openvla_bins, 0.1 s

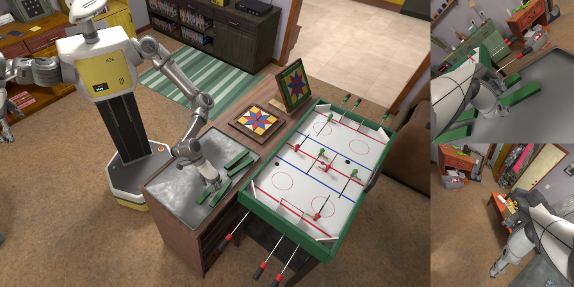R -735 -62 947, 0 63 77, 5 77 -63, 104, tips 9 -10 133, 25 112 135, 7 113 135, -11 113 131. L -28 208 1230, 2 64 76, -81 -44 39, 36, tips 14 -24 134, 26 -76 135, 7 -76 136, -11 -44 71. Base. Camera 1129, 0 -64 -77

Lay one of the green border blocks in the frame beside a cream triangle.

128 128 128 128 128 128 255 128 128 128 128 128 128 128 128 128 128 128 128 128 129 129 128 128 128 72 128 127 128 128 129 128 128 129 128 128 128 128 128 128 128
